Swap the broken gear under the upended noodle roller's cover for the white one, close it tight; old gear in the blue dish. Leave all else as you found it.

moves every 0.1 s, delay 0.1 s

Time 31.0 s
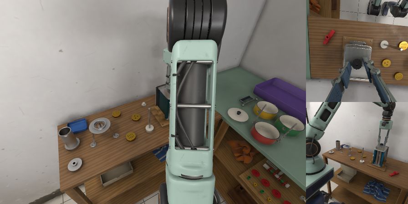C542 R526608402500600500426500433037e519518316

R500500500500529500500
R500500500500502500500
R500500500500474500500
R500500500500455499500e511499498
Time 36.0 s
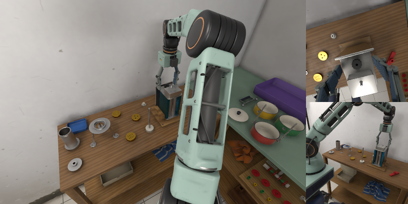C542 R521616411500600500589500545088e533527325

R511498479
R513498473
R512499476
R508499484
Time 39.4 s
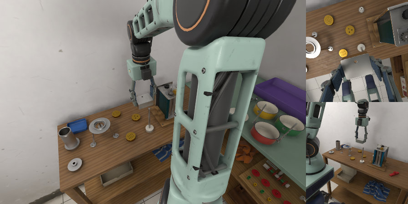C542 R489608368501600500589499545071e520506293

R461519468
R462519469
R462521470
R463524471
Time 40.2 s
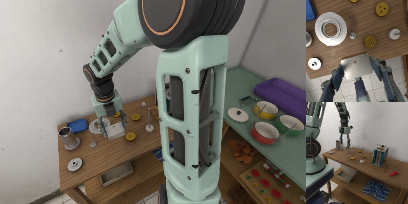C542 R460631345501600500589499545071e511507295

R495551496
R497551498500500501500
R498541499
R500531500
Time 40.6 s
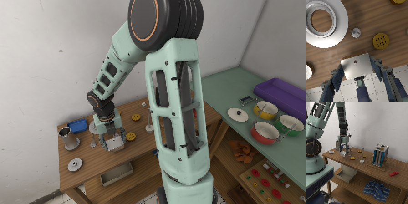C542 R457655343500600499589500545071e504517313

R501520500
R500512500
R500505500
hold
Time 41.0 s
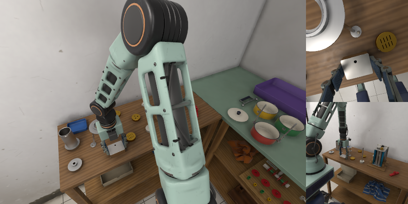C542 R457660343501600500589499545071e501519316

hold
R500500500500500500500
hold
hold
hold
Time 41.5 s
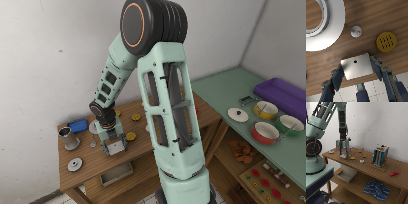C542 R457660343501600500589499545071e501519316

R500500500500500500517
hold
hold
hold
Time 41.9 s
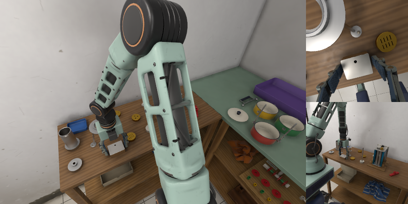C542 R457660343501600500589499545088e501519316

hold
hold
R500493501500500501500
R501483501500500501495
R504469502
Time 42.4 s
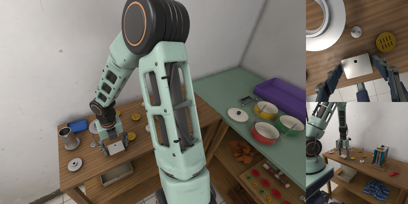C542 R458658343500600500589500545088e502519315

R507458505500500500490
R512453509
R517454513500500500494
R522458517
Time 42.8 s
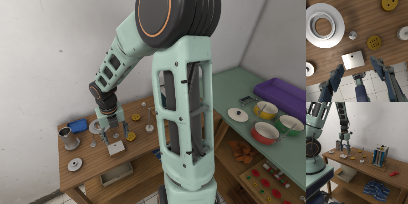C542 R462638347500600501589500545072e511510301

R527462521499500499493
R531467524499500499500
R533470526500500500493
R535472528
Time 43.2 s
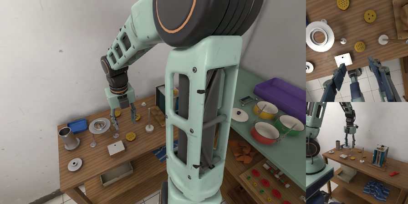C542 R473625355500600500589500545063e515507295

R537475529500500499494
R537478529
R538480529500500499494e513503507
R537481529
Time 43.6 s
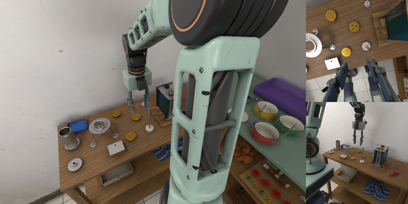C542 R489614367500600500589500545052e519506293

R538482530500500500494
R538483530
R539484530500500499494
R539486530
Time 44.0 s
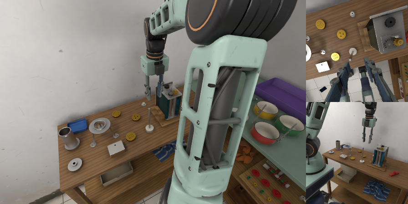C542 R505606380499600500589501545040e525508298

R539488530501500500494
R538491530
R536495528
R526502521
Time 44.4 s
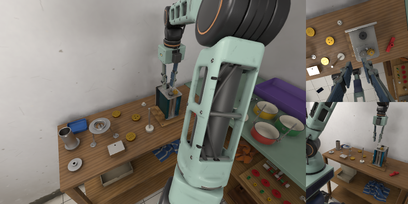C542 R522601393499600500589501545030e531513306

R516507513500501499500
R506506505
R501503501501500499497
hold
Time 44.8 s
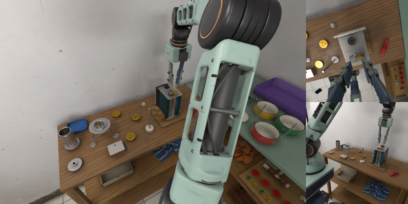C542 R528603397500600500589500545030e534516311

R499499500500500500500
hold
hold
R500500499
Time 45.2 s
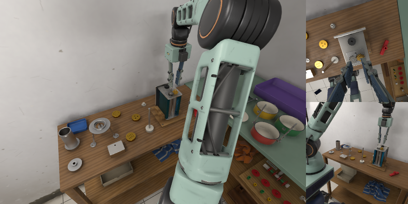C542 R528603398500600500589500545027e534516311

hold
hold
R504506502
R507513503
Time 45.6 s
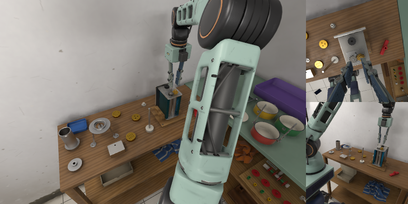C542 R528603397500600500589500545027e534516311

R508519503e509506506
R506522503e508506506
R503519502
R500512501
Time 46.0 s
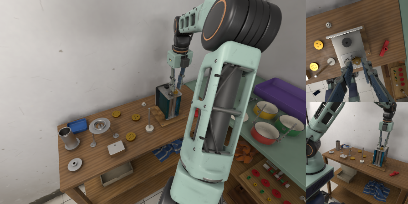C542 R531612399500600500590500545027e537519313

R499506499
R500502500
hold
R500500500500500500482
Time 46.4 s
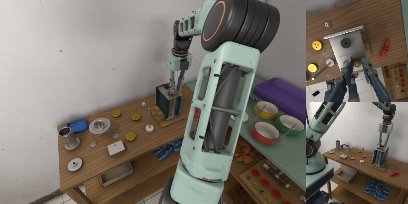C542 R531614399500600500589500545027e537519314

hold
hold
hold
hold
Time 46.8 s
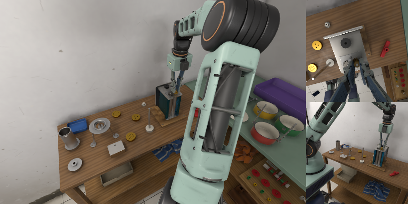C542 R531614399500600500589500545015e537519314

R500499500500500500494
R500499500500500500504
R500500500
hold
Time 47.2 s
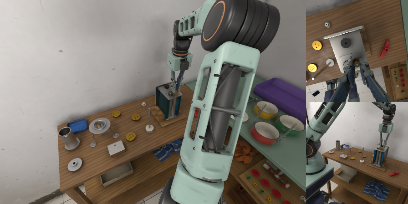C542 R531614399500600500589500545015e537519314

hold
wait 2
R500494500
R500489500
R500485500
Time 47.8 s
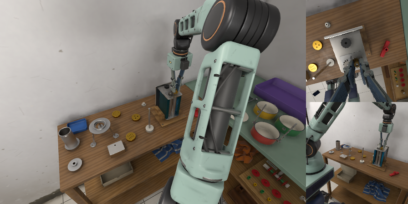C542 R531612399500600500589500545015e537519314

R499482500
R496476499
R490473498
R474480496
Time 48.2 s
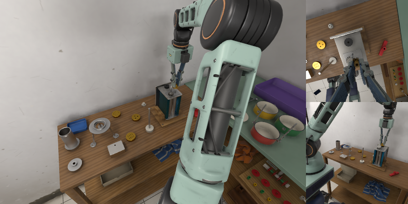C542 R529602398500600500589500545015e535517312

R458491494
R448502492
R446507492
R446510492
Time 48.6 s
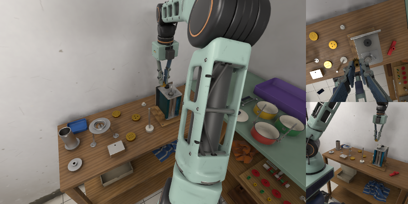C542 R509601395501600500589499545015e527515311

R445512492e487502506
R446514491
R447514492
R446514492
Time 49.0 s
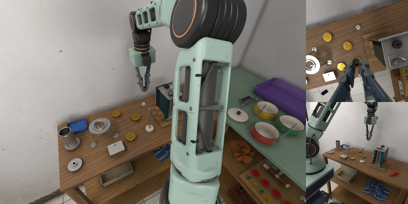C542 R488606392501600500590499545015e522516313

R447513492500500501500
R446513492
R445513492
R445514492
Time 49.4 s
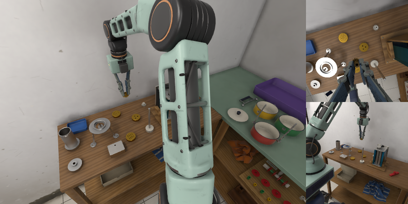C542 R465612389501600500590499545015e513519318

R447514492
R447514492
R447513492500500501500
R446513491e471520512
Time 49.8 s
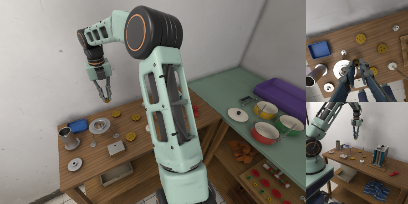C542 R442618386501600500590499545015e501525323

R446515491
R448518492
R450523493
R455529494
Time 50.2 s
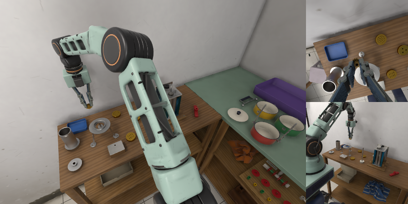C542 R419625382501600500589500545015e487535328

R459535494
R463541494
R469542495
R478536497
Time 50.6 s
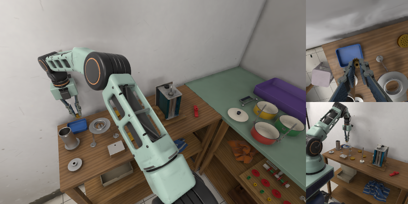C542 R402641379501600500589499545015e472549330

R488525499
R495512500
hold
hold
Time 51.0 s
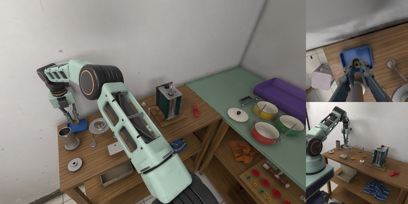C542 R397650379500600500589500545015e466557330

hold
hold
R500505499
R500511499
R500516499
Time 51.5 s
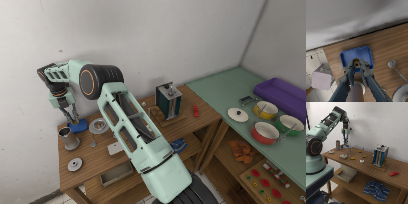C542 R397650379500600500589500545015e466557331

R500517500
R500515500
R500511500500500500513
R500505500
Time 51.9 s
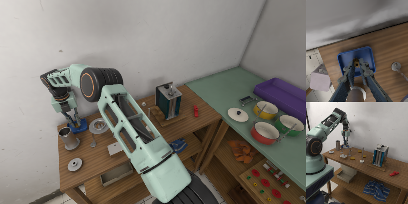C542 R397657379500600500589500545015e466560331

hold
hold
hold
hold
R501490500
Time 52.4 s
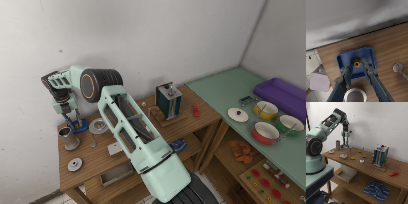C542 R397659379500600500589500545028e465561331

R503479502
R513469507e515483503
R526466513
R538472520
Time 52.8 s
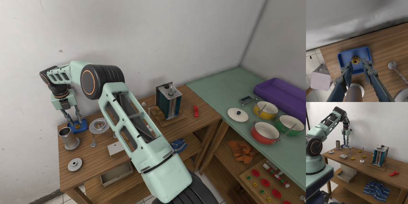C542 R399651380500600500589500545028e469556332

R544483522
R548492525
R550496526
R549499525
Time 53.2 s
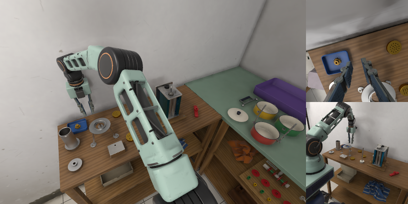C542 R420642390500600500589500545028e485546335

R549501525
R549500525
R549500525
R549500526e528501508
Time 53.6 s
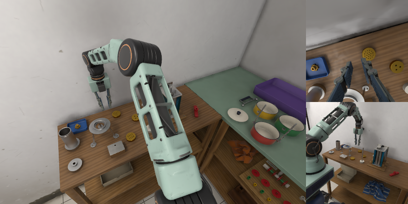C542 R438642400500600500589500545028e494544337

R550501526e528504509
R550501525
R549500525
R549502525
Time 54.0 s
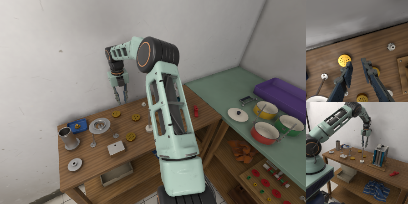C542 R460642411500600500589501545028e506545341

R548505525
R544513523
R539520520
R526524513
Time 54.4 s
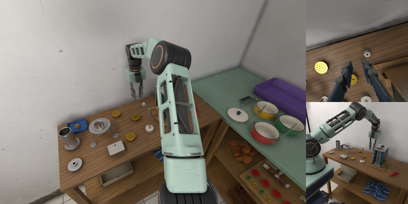C542 R480645421499600499589501545028e514549344

R511521506
R502512502
hold
hold
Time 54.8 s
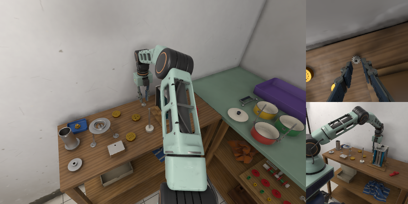C542 R488653425500600499589501545028e517555347

hold
R498507499503509501500
R498514498505516502500
R499515498504512501500
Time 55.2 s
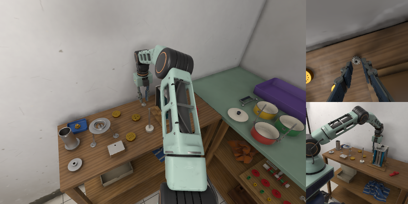C542 R487654425499600501592500540028e517554346

R499512500502504501482
hold
R501502500500500500500
hold
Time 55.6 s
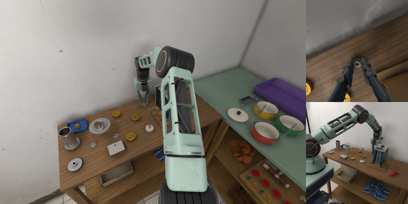C542 R487659424498600505595500531018e517553346

hold
hold
R500500500500500500494
R500500500500500500504
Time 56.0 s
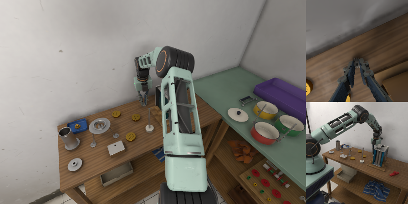C542 R487659424498600505595500530015e517553346

hold
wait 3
R500491500e504497499
R501479499
R504464497500499500500
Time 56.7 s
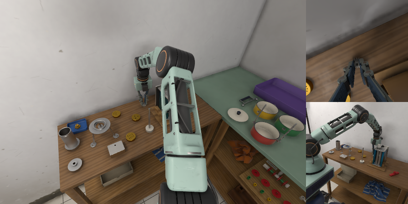C542 R487658424498600505595500531015e518552346

R507454496499498500500
R510448495499497500500
R510447494500497500500
R510447493500497500500
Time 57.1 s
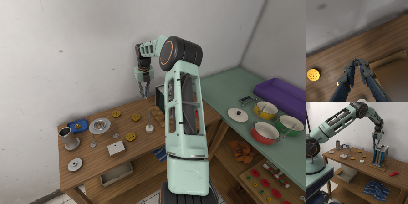C542 R490640423498600505594500533015e520543340

R511447493499498500500
R511447494499498500500
R512450493499497500500e506486487
R519460489e511485485
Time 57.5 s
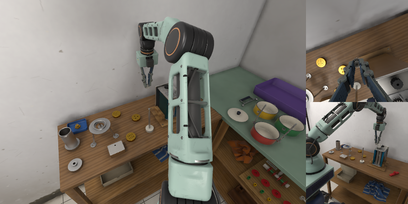C542 R495614419498600505593500537015e523532332

R527473485500498499500e515483481
R536480480500498500500
R542483476499497500500
R546487474499497500500
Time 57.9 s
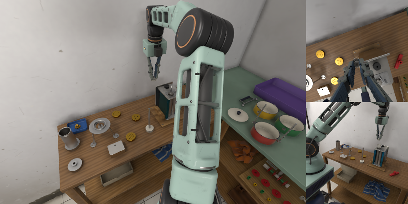C542 R505603414498600505592500540015e529525325

R546492473
R543499475500498500500
R538506479500498499500
R524514487499498499500
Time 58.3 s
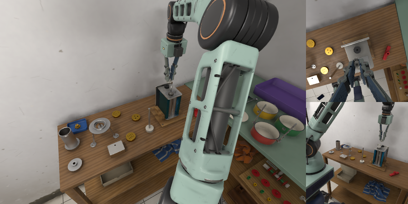C542 R525599402497600505590500543015e536517312

R510518494
R502518499
R500513500
R500507500
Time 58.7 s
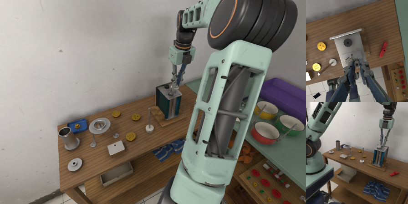C542 R531606398498600504590500545015e538516309

R500502500
hold
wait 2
R499501500
R499502500
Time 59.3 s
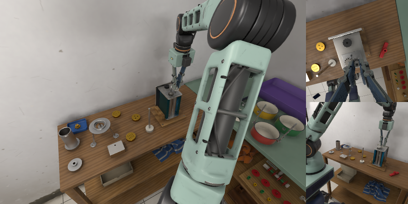C542 R531608398498600505590500545015e538517310

R500504500
R500505500
R500505500
R500506500
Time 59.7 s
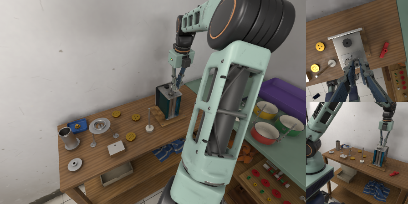C542 R531609398498600505590500545015e538517310

R500506500
R500505500
R500505500
R500505500
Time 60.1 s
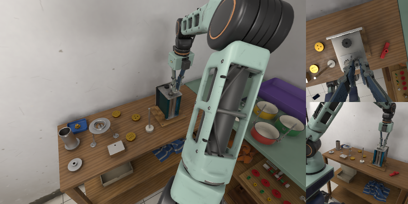C542 R531612398498600505590500545015e538517311

R500506500
R500504500
R500502500
hold
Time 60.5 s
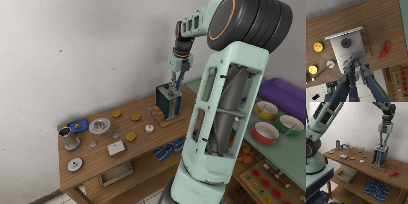C542 R531614398498600505590500545015e539518311

hold
R500501500500500500513
hold
hold
hold
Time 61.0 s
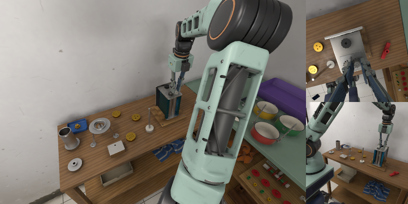C542 R531614398498600505590500545027e539518311

hold
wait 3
R500490500
R499480499500500500503
R496475497
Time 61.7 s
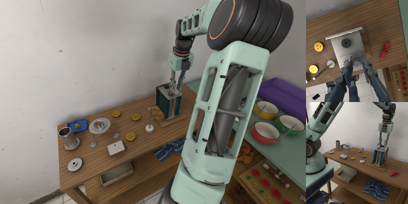C542 R531611398498600505590500545028e538517311

R490476493500500500506
R477484483e492489484
R465495472499500500506
R459502467
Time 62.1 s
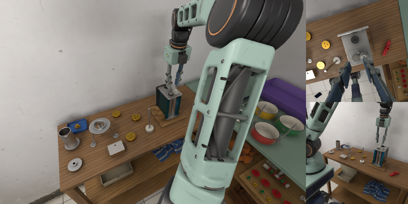C542 R524603393498600505590500545038e536514306

R457507467499500500507
R456511468499500500500
R459514469499500500507
R459516468499500500500
